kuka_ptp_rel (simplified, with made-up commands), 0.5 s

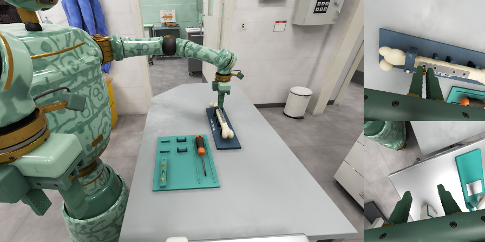R joints 122 67 -98 116 -118 123 -96, 410 -322 1101, 0 -1 -100, 98 21 0, 51. L joints 93 48 -93 70 121 -101 72, 572 370 938, -1 0 -100, 32 -95 0, 8. Torso joints 321. Base. Camera 634 -413 1345, -26 80 -54, 95 29 -3

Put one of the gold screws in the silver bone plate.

L: PTP_REL {A1 -0.82, A2 -0.36, A3 0.12, A4 -0.86, A5 -0.67, A6 0.87, A7 -0.87}
L: GRIP(6.2)
